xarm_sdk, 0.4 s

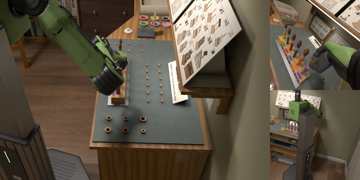R 306 -357 1049, 7 2 -100, 74 -67 4, 16, tips 15 32 123, 24 63 125, 5 63 126, -10 43 56. Base. Camera -718 -719 1972, 69 18 -70, 29 -96 4
arm.set_servo_cartesian([305.8, -357.3, 1049.2, 177.8, -3.6, 47.7])
arm.set_gripper_position(139)
arm.move_thumb(15.5, 32.4, 123.4)
arm.move_index(23.9, 63.0, 125.3)
arm.move_middle(4.9, 63.2, 125.7)
arm.move_ring(-9.8, 42.8, 56.1)
base.move(0.0, 0.0, 0.0)

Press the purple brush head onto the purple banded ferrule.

arm.set_servo_cartesian([305.1, -358.8, 1047.1, 178.0, -3.5, 47.6])
arm.set_gripper_position(182)
arm.move_thumb(15.7, 29.5, 123.7)
arm.move_index(23.5, 66.5, 125.5)
arm.move_middle(4.4, 66.5, 125.8)
arm.move_ring(-9.8, 42.0, 55.7)
